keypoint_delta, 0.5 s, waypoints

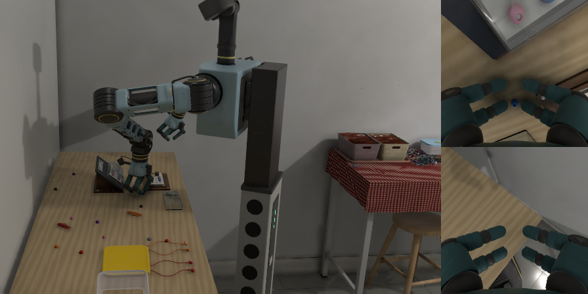R -200 682 2360, -32 91 28, 66 0 75, 21, tips 19 -19 109, 19 18 109, -19 18 109, -19 -18 109. L -265 768 1902, -3 100 1, 38 0 93, 19, tips 19 18 109, 19 -18 110, -19 -17 109, -19 17 109. Base. Camera 765, 2 29 96, 100 -6 0

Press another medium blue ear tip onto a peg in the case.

Rt500500500i500500500m500500500r500499500 L501500500493501484506501517t500491500i500510500m500509500r500491500
